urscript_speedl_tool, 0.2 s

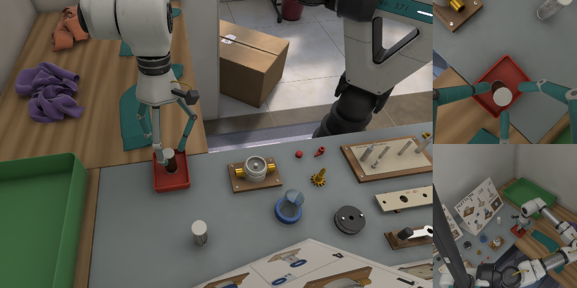R -117 510 368, -2 98 -21, -89 -11 -45, 48, tips 0 -31 199, 26 15 199, -26 15 199. Camera 593, -1 80 61, 100 1 0

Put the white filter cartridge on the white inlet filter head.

speedl(in_tool([0.100, 0.016, -0.149, -0.12, 0.01, -0.20]), a=5)
rq_move(185)
set_thumb([0.000, -0.001, 0.005])
set_index([-0.002, 0.001, 0.002])
set_middle([0.002, 0.001, 0.002])
